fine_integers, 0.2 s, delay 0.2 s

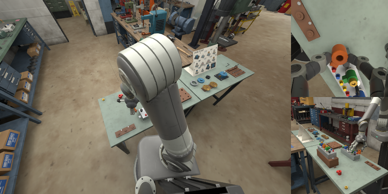R 421 213 159, 5 1 -100, 100 -7 5, 29, tips 0 -27 176, 30 100 175, 0 25 178, -30 99 175. Base. Camera 13 150 867, 59 -6 -81, -9 -100 0
42097,21296,15943,22716,21276,628,2918,0,-2749,17553,3034,9954,17484,0,2500,17776,-3034,9875,17493,0,0,0

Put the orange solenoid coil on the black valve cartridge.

45845,11975,18390,16062,26698,593,1454,0,-1220,17075,3034,9926,17499,0,165,16947,-3034,9682,17590,0,0,2
